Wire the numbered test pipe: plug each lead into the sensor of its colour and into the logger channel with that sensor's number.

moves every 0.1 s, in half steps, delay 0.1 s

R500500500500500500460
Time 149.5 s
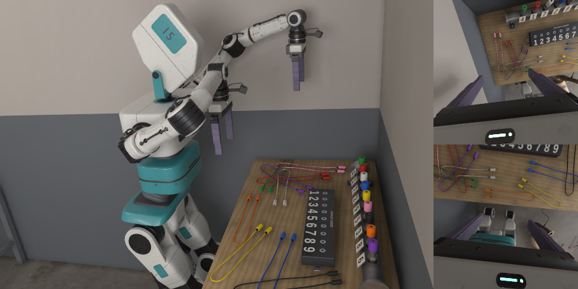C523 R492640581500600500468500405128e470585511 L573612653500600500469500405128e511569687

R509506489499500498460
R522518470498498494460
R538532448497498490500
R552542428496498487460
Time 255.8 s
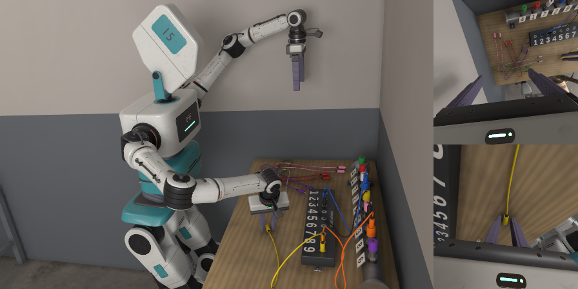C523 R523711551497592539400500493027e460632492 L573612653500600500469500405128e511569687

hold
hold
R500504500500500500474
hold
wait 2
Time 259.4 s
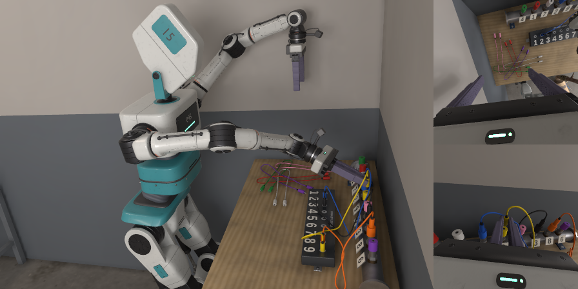C523 R606666538579539453449500414013e492612534 L574612653500600500469500405128e511569687

hold
hold
R500508500
R498516501
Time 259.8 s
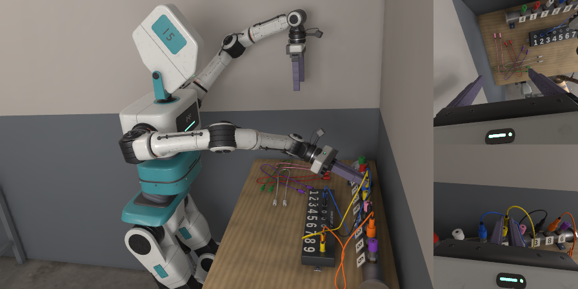C523 R605667538579539453449500414013e492612534 L574612653500600500469500405128e511569687

R498518501
R500518500
R500518500
R500522500
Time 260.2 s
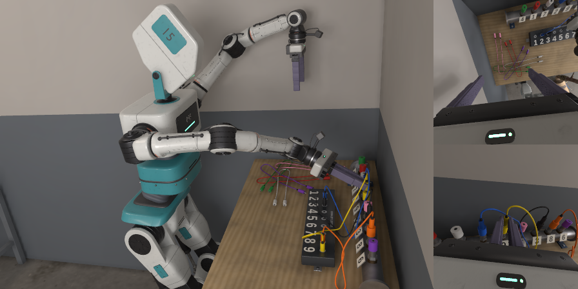C523 R605670538579539453449500414013e492614534 L573612653500600500469500405128e511569687

R500522500
hold
R498516501
hold
R498518501
R498524501
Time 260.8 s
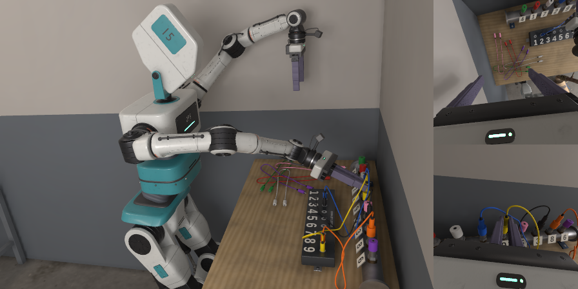C523 R605671538580537453449500414013e492616535 L573612653500600500469500405128e511569687

R498534501
R498542501
R498542501
hold
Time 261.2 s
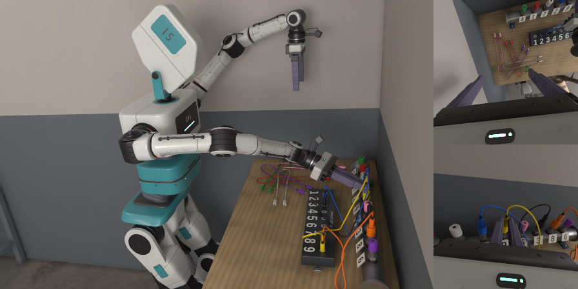C523 R605672538580536453449500414013e493617535 L573612653500600500469500405128e511569687

R498540501
R498524501
R500508500
R500504500
